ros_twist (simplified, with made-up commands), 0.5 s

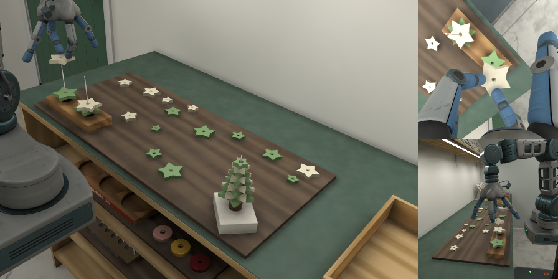R 357 323 193, -1 -1 -100, 1 100 -1, 21, tips 0 -19 158, 109 0 150, 0 22 158, -99 0 155. Base. Camera -202 -710 639, 64 54 -54, 67 -74 6

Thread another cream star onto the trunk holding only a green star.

twist: {linear: {x: 0.001, y: 0.011, z: -0.003}, angular: {x: 0.01, y: 0.00, z: 0.01}}
gripper: {position: 0.006}
thumb: {thumb_x: 0.000, thumb_y: 0.000, thumb_z: 0.000}
index: {index_x: 0.000, index_y: 0.000, index_z: 0.000}
middle: {middle_x: 0.000, middle_y: 0.000, middle_z: 0.000}
ring: {ring_x: 0.000, ring_y: 0.000, ring_z: 0.000}
cmd_vel: {linear: {x: 0.000, y: 0.000}, angular: {z: 0.000}}
